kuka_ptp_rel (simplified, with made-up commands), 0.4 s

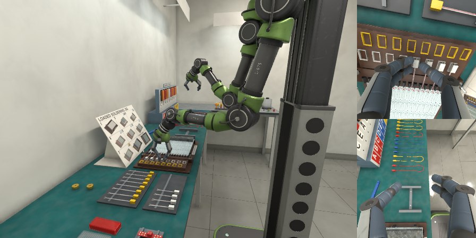R joints 35 9 127 0 -87 126, 446 -562 370, -1 -63 -78, -100 -7 7, 62, tips 0 -40 146, 12 39 146, -12 39 147. L joints -27 7 81 -23 -55 -142, 531 28 53, 0 0 -100, 100 6 0, 12, tips 0 15 145, 12 -14 147, -12 -15 146. Torso joints 749. Base. Camera 258 905 481, 20 -95 -24, -98 -20 0

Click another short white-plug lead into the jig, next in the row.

R: GRIP(62.2)
L: PTP_REL {A1 1.81, A2 -5.03, A3 7.69, A4 -7.92, A5 -10.42, A6 15.95}
L: GRIP(14.9)
L: SET_thumb({thumb_x 0.0, thumb_y 1.1, thumb_z 0.1})
L: SET_middle({middle_x 0.0, middle_y 1.0, middle_z 0.0})
